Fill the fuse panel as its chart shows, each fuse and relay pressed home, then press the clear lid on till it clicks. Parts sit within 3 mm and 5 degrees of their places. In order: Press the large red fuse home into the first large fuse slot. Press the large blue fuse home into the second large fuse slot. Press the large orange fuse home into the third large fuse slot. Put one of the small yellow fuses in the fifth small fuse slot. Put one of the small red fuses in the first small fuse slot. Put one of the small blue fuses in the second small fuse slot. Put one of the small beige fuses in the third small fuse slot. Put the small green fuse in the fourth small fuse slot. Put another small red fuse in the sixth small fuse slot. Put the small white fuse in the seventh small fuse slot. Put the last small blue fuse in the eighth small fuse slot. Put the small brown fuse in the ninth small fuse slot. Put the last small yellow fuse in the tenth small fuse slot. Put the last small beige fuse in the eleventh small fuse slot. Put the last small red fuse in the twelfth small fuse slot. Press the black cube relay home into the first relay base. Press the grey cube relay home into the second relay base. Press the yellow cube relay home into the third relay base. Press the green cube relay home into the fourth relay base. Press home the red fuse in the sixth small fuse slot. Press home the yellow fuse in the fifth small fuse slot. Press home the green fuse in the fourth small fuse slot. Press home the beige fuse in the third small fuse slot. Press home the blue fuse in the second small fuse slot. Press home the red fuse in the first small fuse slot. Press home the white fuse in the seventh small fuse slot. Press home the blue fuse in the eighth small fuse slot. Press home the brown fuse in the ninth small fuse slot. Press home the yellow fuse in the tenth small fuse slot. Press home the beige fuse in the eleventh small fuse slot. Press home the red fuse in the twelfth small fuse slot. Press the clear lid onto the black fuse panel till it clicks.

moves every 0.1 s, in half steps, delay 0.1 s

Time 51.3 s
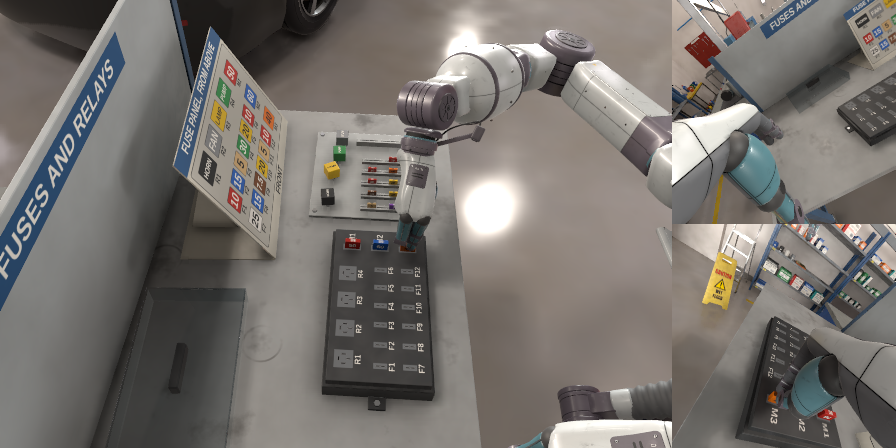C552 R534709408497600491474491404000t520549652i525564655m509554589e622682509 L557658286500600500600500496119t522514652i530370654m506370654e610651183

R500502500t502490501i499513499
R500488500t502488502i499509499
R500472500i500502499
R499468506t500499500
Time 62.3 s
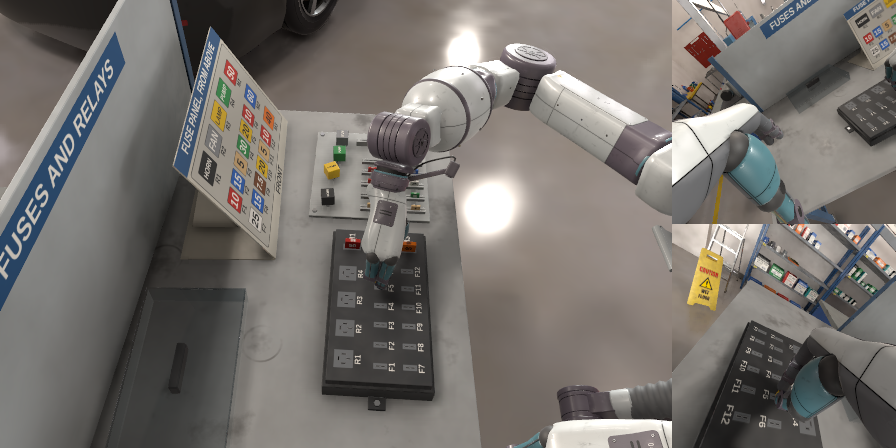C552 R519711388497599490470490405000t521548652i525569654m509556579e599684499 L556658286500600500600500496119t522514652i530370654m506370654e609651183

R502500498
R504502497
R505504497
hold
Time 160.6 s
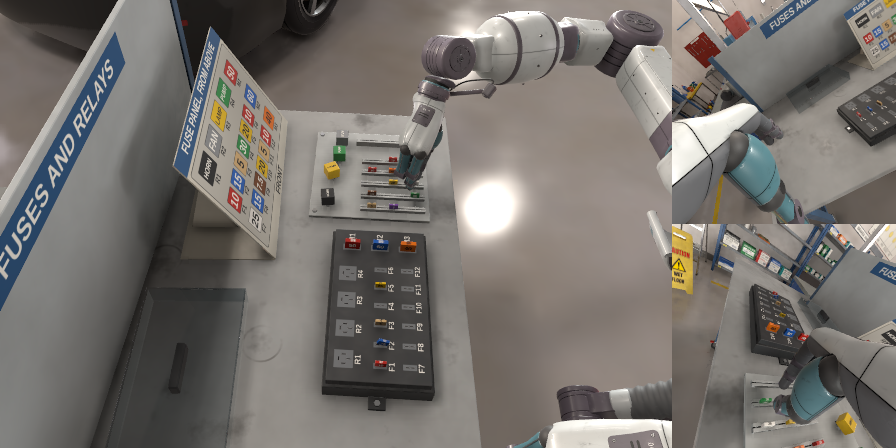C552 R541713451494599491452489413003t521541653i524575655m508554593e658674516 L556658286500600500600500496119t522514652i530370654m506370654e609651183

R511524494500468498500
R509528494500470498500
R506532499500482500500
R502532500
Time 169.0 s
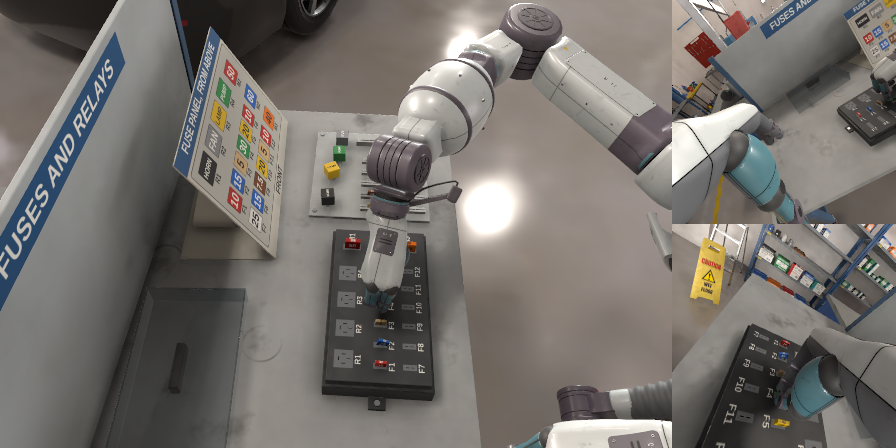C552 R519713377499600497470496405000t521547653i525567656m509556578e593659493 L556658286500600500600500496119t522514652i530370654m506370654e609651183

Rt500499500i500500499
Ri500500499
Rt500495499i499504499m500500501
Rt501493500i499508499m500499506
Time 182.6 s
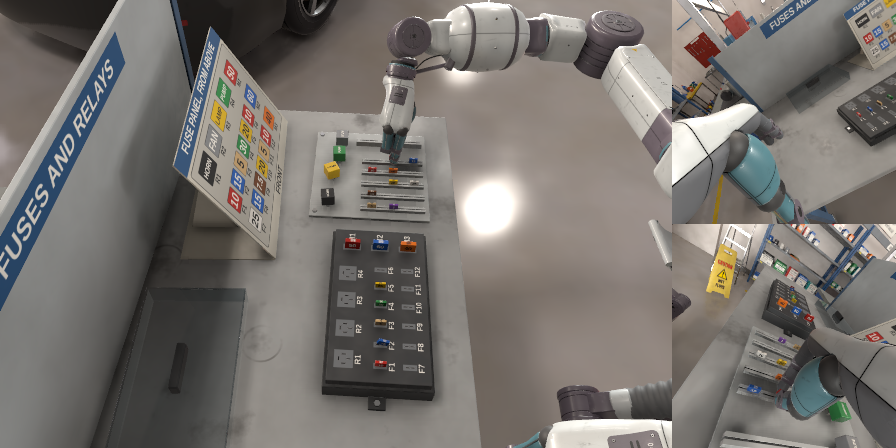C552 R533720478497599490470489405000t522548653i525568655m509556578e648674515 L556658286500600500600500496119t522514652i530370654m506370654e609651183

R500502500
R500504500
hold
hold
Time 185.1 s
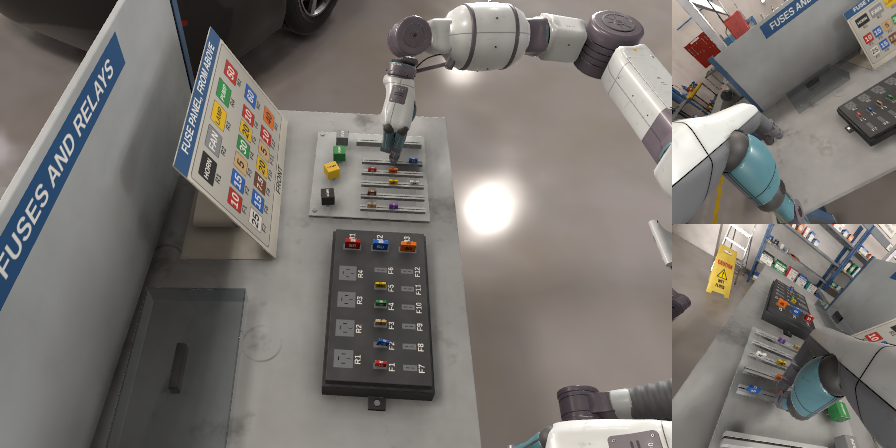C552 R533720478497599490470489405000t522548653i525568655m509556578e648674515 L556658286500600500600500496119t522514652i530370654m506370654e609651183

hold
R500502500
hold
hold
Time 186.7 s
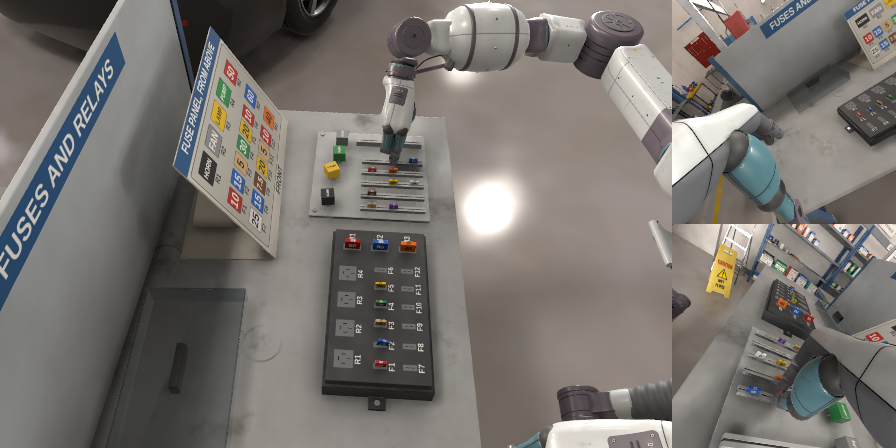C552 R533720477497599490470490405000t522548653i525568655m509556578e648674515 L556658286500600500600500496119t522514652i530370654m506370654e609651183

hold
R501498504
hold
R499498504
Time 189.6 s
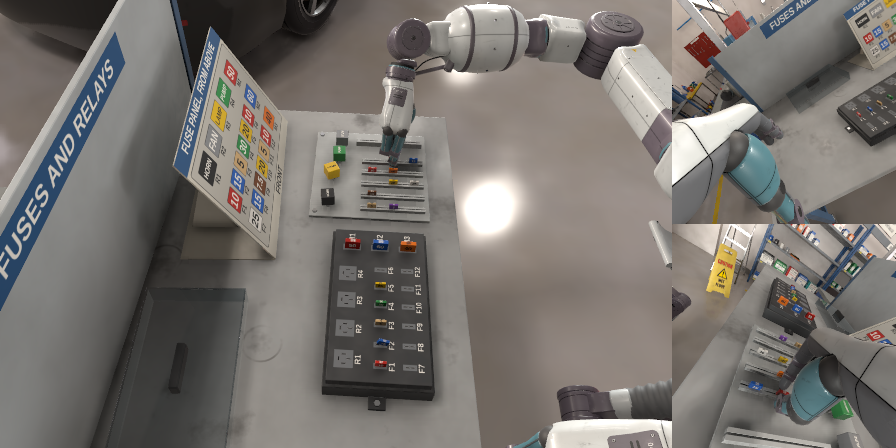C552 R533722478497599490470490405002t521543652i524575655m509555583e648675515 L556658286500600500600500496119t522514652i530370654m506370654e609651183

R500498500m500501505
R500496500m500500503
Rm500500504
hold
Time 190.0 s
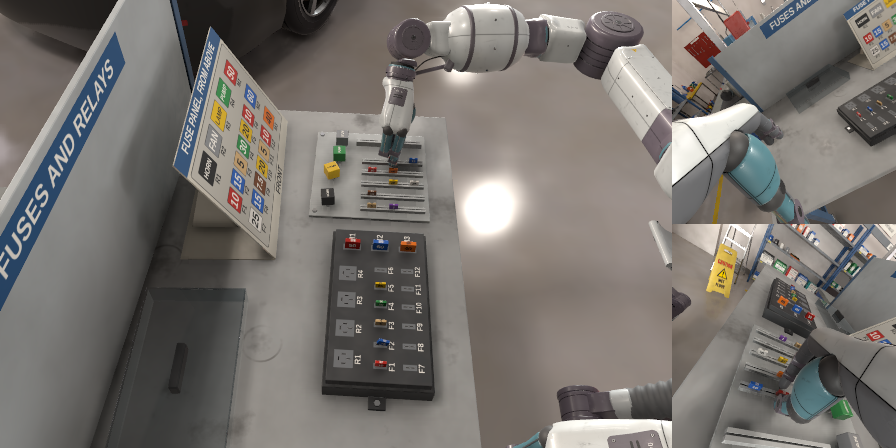C552 R533721478497599490470489405003t521542653i524575655m509555590e648675515 L556658286500600500600500496119t522514652i530370654m506370654e609651183

hold
R500500498
R498500498
hold
hold
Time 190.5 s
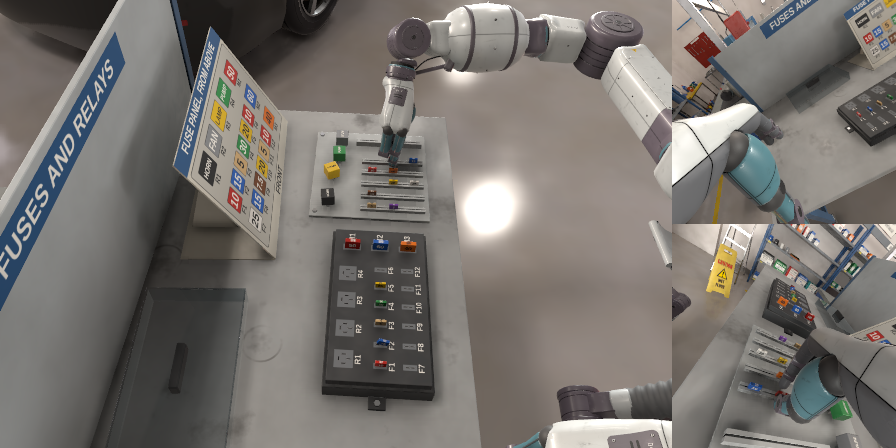C552 R533721478497599490470490405003t521542653i524575655m509555593e648675515 L556658286500600500600500496119t522514652i530370654m506370654e609651183

hold
Rt500504500i500496500
Rt500506500i500494500
Rt500506500i500494500
Rt500506500i501494500
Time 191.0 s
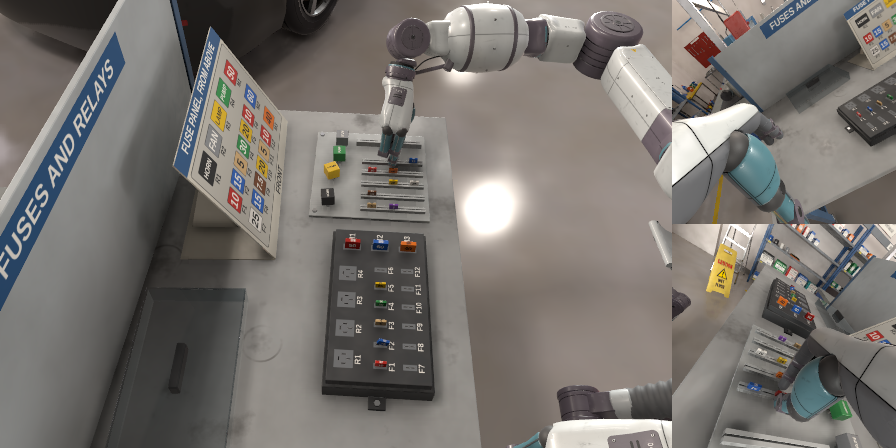C552 R532721478497599490470489405000t521544654i524572655m509555593e648675515 L556658286500600500600500496119t522514652i530370654m506370654e609651183

Rt500501500
Rt501504498i501495498m500500499
Rt501508497i501492497m500500496
Rt501511496i501491496
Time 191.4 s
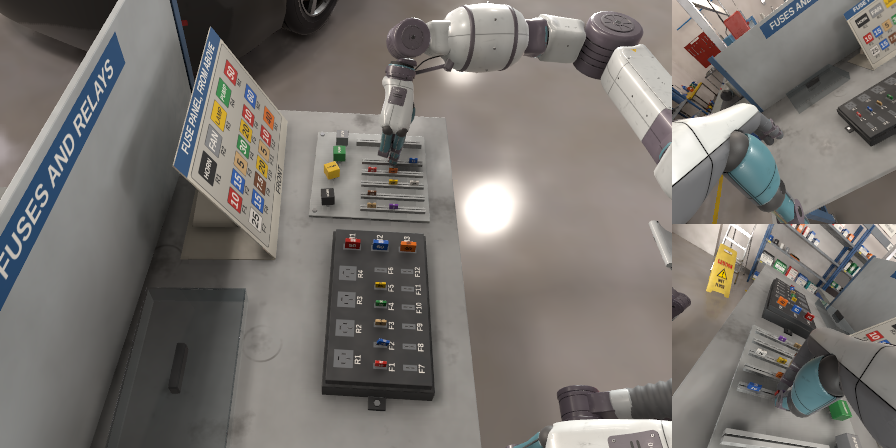C552 R532721478497599490470489405000t521546654i525568656m509555592e648675515 L556658286500600500600500496119t522514652i530370654m506370654e609651183

Rm500500496
Rm500500496
Ri502490497m500500496
Rm500500496
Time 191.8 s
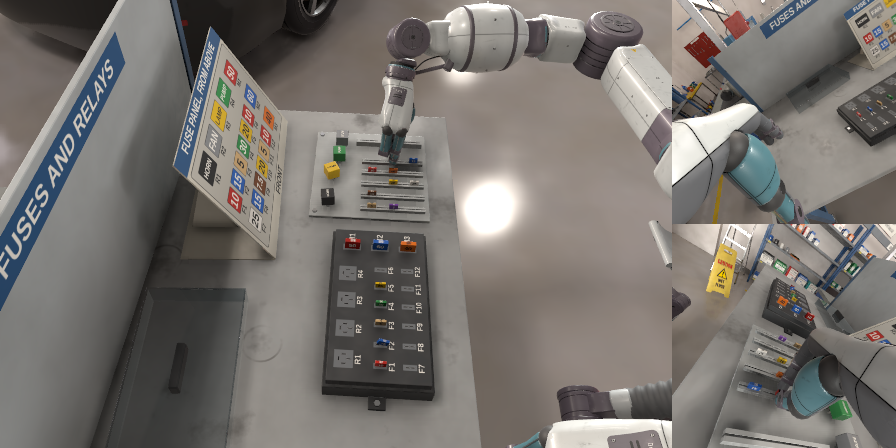C552 R532721478497599490470490405000t521548653i525568655m509555587e648675515 L556658286500600500600500496119t522514652i530370654m506370654e609651183

hold
Rm500500496
R500498500
R500492502m500500496
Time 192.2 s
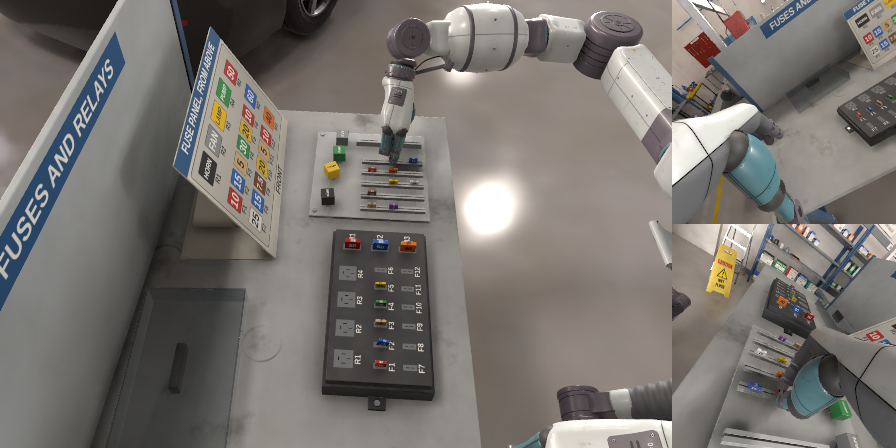C552 R532721478497599490470490405000t521548653i525568655m509555582e648675515 L556658286500600500600500496119t522514652i530370654m506370654e609651183

R500478502
R500462502
R500438498
R498422490
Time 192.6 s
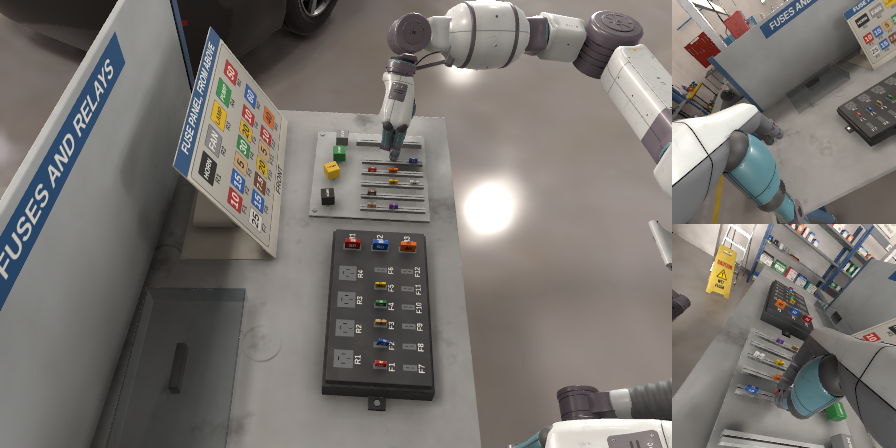C552 R533716478497599490470489405000t521548653i525568655m509555579e647674515 L556658286500600500600500496119t522514652i530370654m506370654e609651183

R495426466
R490444441
R487470413
R486490397e467492496
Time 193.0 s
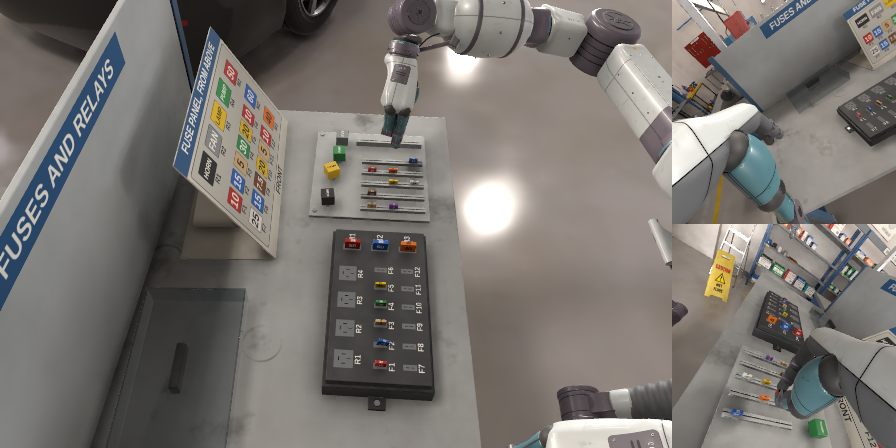C552 R532703472496599490470490405000t521548653i525568655m509555579e645673515 L556658286500600500600500496119t522514652i530370654m506370654e609651183

R486500387t502509498m500501500e466492494
R486498387e462494491
R486500387e455494491
R484500387
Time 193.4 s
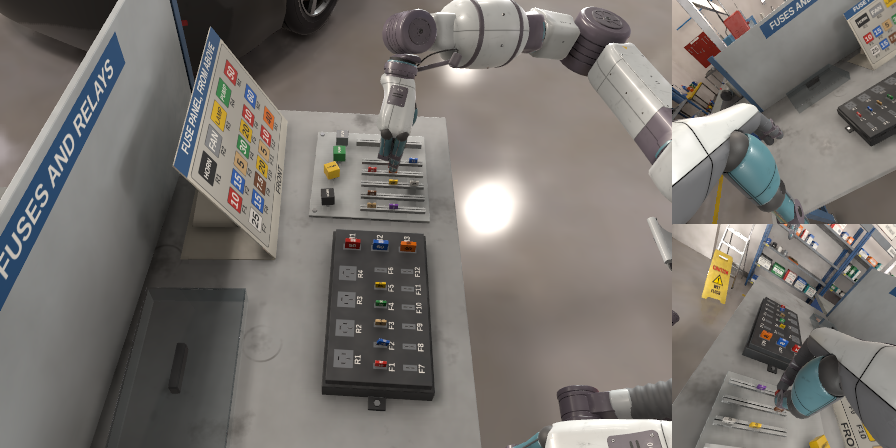C552 R528702448497600491470490405000t521548653i525568655m509556579e635671513 L556658286500600500600500496119t522514652i530370654m506370654e609651183

R484500387
R484500387
R485500385e444492483
R486500387e441490479
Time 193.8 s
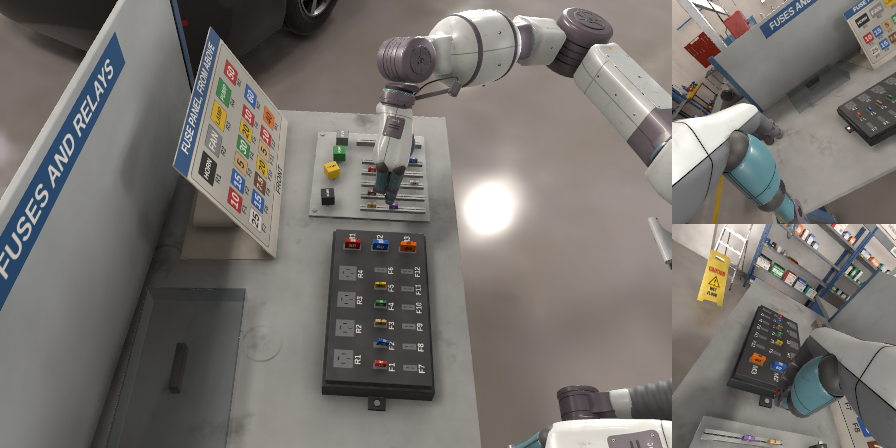C552 R525702428498600491470491405000t521548653i525568655m509556579e626671511 L556658286500600500600500496119t522514652i530370654m506370654e609651183

R487500394e440490477
R488502407e444492476
R489504425
R492508438
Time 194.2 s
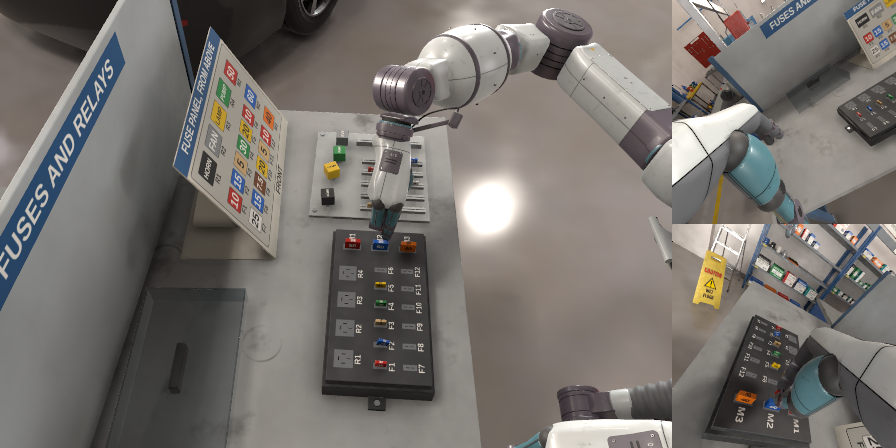C552 R522702405498600491470491405000t521548653i525568655m509556579e611668505 L556658286500600500600500496119t522514652i530370654m506370654e610650183

R496526458
R496536472
R498538488t503510497
R499530496
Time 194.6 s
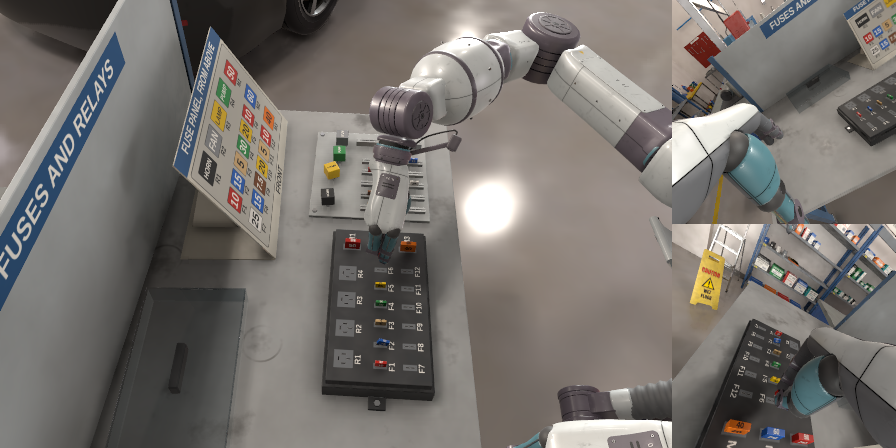C552 R521706397497600491470490405000t521548653i525568655m509556579e608669503 L556658286500600500600500496119t522514652i530370654m506370654e610650183

R500516500
hold
hold
hold
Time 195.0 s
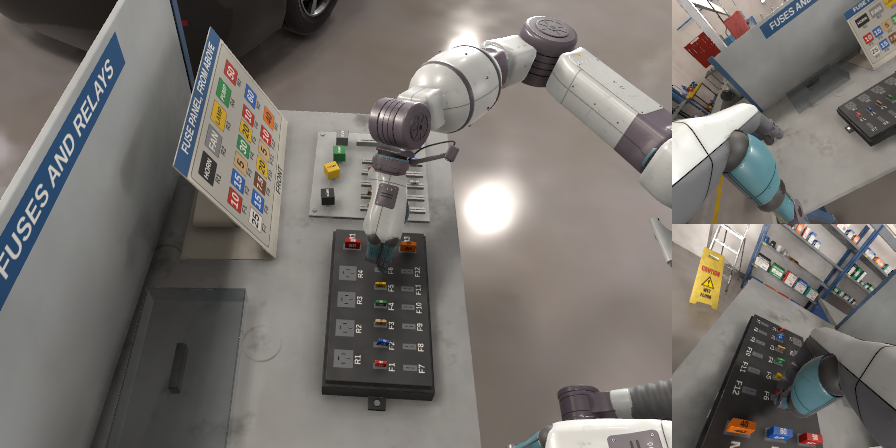C552 R520710397497599490470490405000t522548653i525568655m509556579e608671503 L556658286500600500600500496119t522514652i530370654m506370654e610650183

R500508500
R498514500
hold
hold
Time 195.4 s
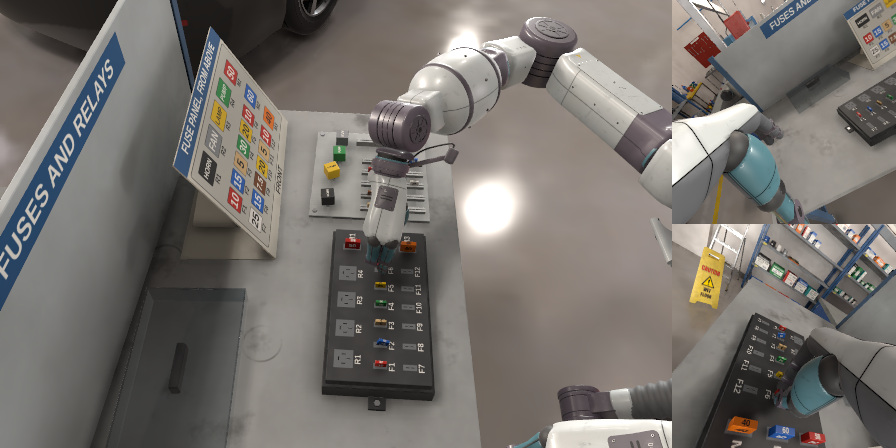C552 R520712397497599490470490405000t522548653i525568655m509556579e608672503 L556658286500600500600500496119t522514652i530370654m506370654e610650183

hold
R500502500
R500504500
hold
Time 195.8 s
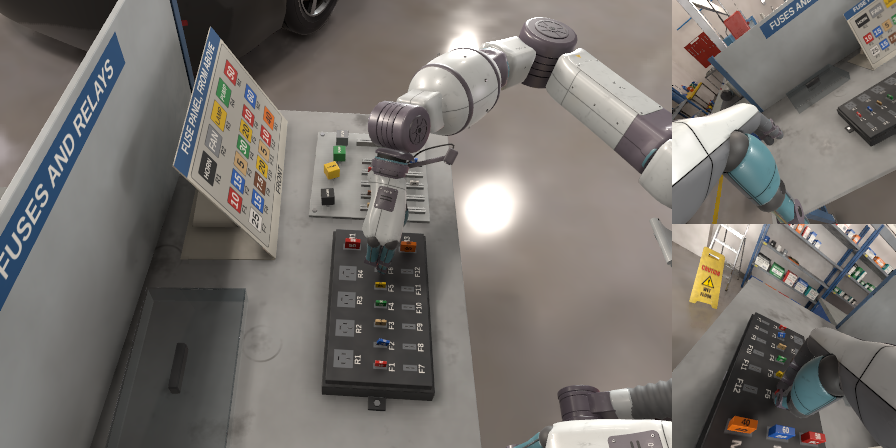C552 R520712397497599490470490405000t522548653i525568655m509556579e608672503 L556658286500600500600500496119t522514652i530370654m506370654e610650183

R500504500
hold
hold
Rt503514495i502486495
Rt503518493i503482493e500492500
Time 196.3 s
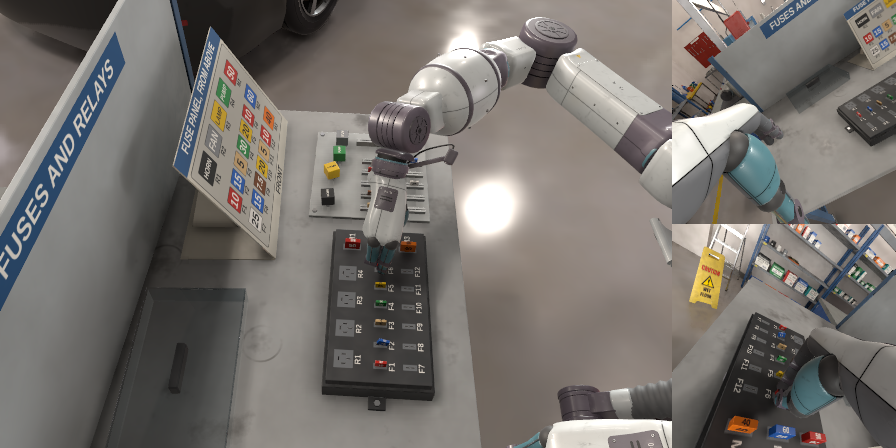C552 R520712397497599490470490405000t522548653i525568655m509556579e608672503 L556658286500600500600500496119t522514652i530370654m506370654e610650183

R500504500502500500500t503519493
R500506500504500499500i502481492
R500508498506500499500i502480492
R498508498508500498500
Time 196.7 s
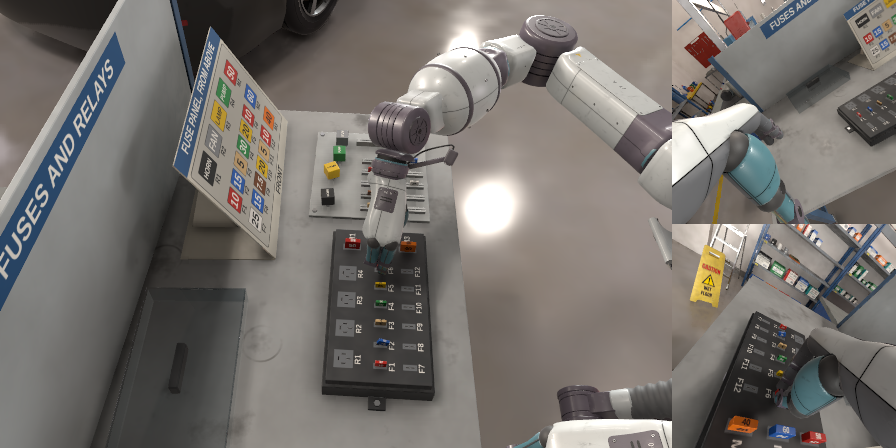C552 R520712397497600492470492405000t521549653i525568655m509556579e607670503 L556658286500600500600500496119t522514652i530370654m506370654e609651183

R498510500508500498500
R498510500507500496500
hold
R498510502
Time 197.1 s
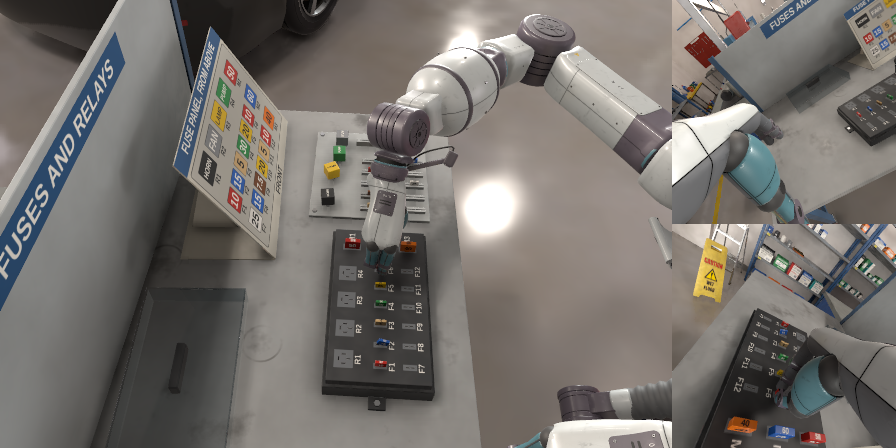C552 R520713396499600497470496405000t522549653i526568655m509556579e605669502 L556658286500600500600500496119t522514652i530370654m506370654e609651183

hold
hold
Rt504521492i503477490
Rt505526489i504472487
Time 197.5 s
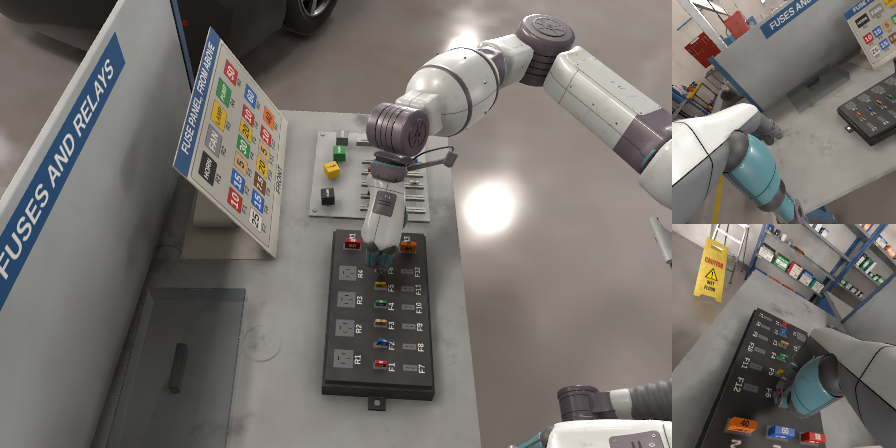C552 R520713396499600497470496405000t522549653i525568655m509556579e605669502 L556658286500600500600500496119t522514652i530370654m506370654e609651183

R498518502t505527489i505471487
R498524502t506528488
R499524504
Rt504528488
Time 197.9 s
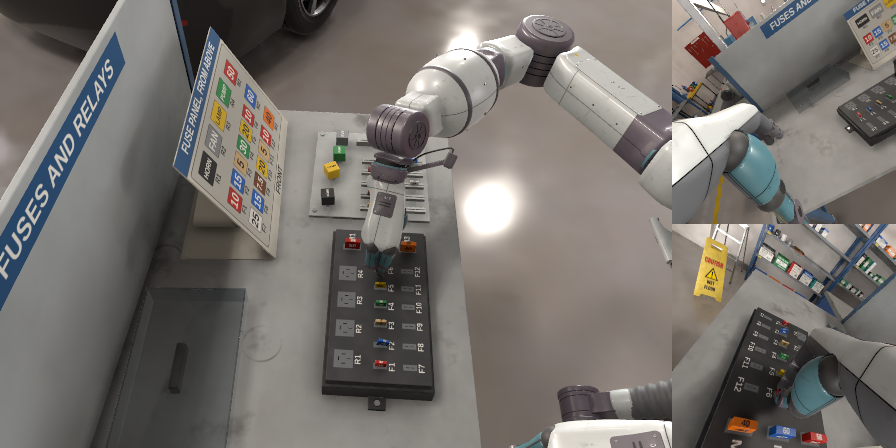C552 R520713396499600496470496405000t521550653i525568655m509556579e605670502 L557658286500600500600500496119t522514652i530370654m506370654e609651183

hold
hold
R498512502
R498504502
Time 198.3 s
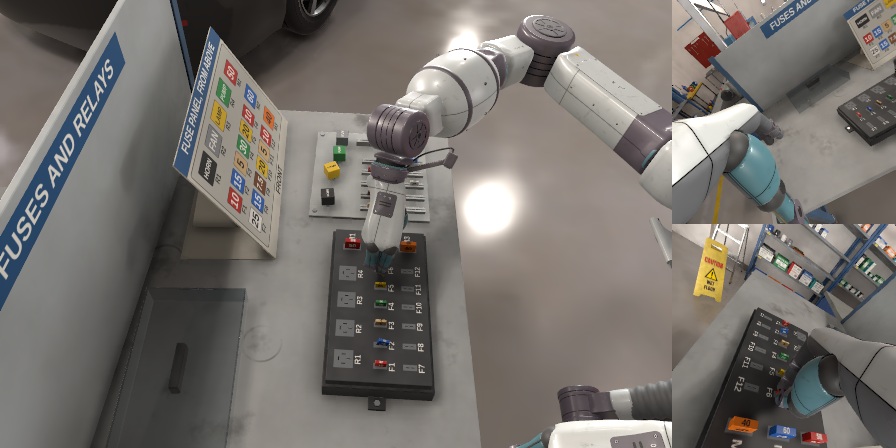C552 R520713396499600496470496405000t520550653i525568655m509556579e605670502 L557658286500600500600500496119t522514652i530370654m506370654e609651183

R498502502
hold
hold
R500500500
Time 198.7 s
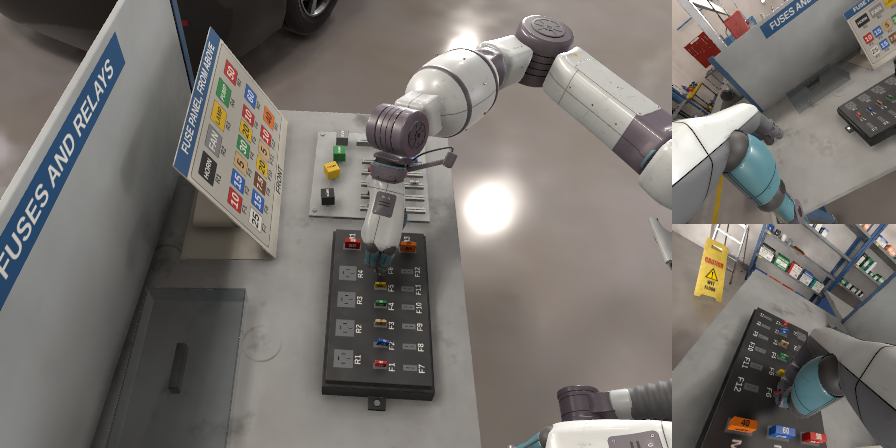C552 R520713396499600497470496405000t520550653i525568655m509556579e605670502 L556658286500600500600500496119t522514652i530370654m506370654e609651183

hold
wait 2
Rt504524490i505475489
Rt502510497i502489497
Rt500499500i500501500
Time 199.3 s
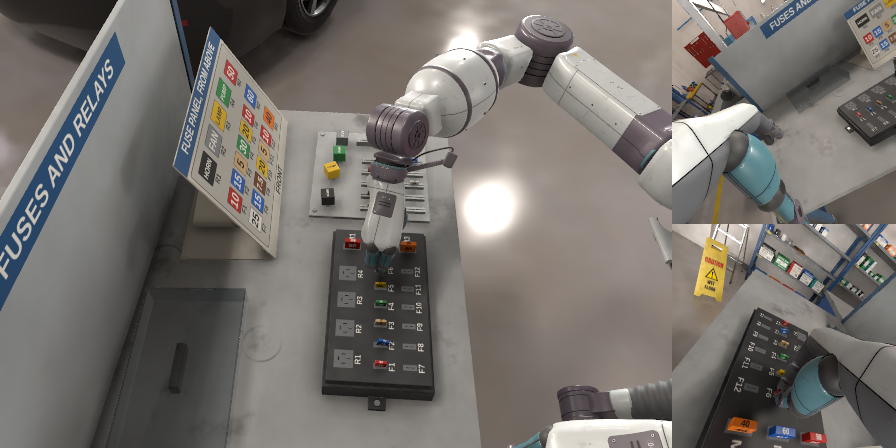C552 R520713396499600497470497405000t520549653i525568655m509556579e605670502 L556658286500600500600500496119t522514652i530370654m506370654e609651183

hold
hold
Rt500500499i500500499
Rt500498500i499502500
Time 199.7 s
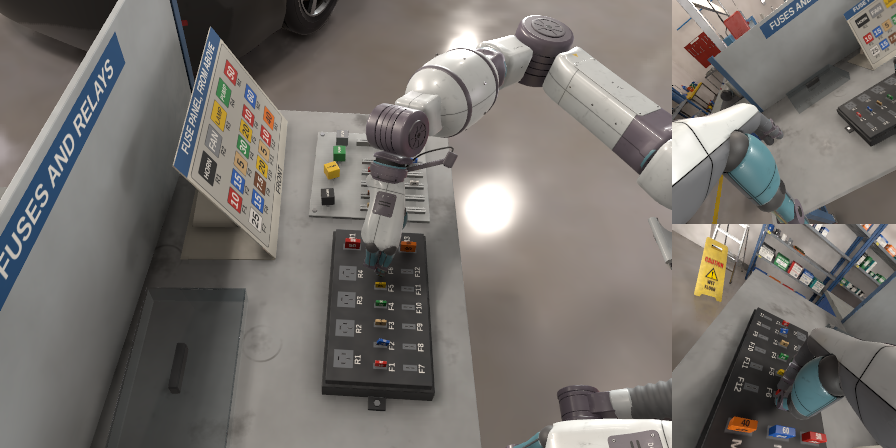C552 R520713397499600497470497405000t520547653i524570655m509556579e605670502 L556658286500600500600500496119t522514652i530370654m506370654e609651183

Rt500494500i499506500m500500502
Rt501494500m500498505
Rt501496500m500496507
Ri500501500m500500506
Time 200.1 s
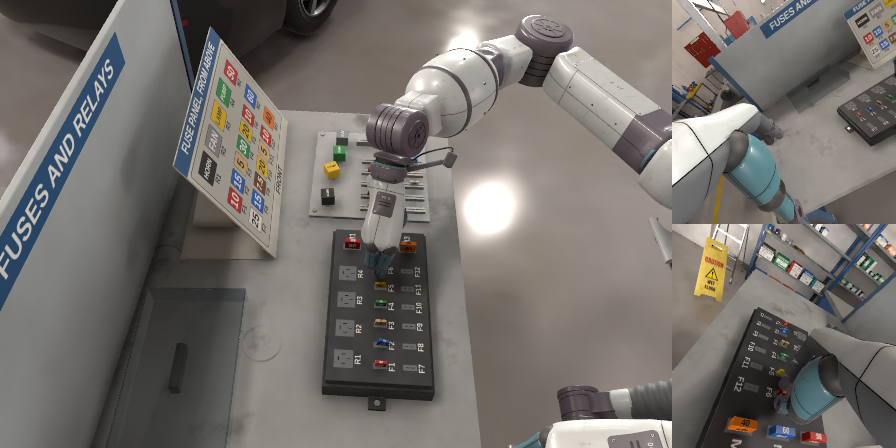C552 R520713397499600497470497405003t520542653i524575655m509554582e605670502 L556658286500600500600500496119t522514652i530370654m506370654e609651183

R500490500m500500505
R500478502i500499500m500500504
R502462510m500499504
R504454522500502500500m500500503
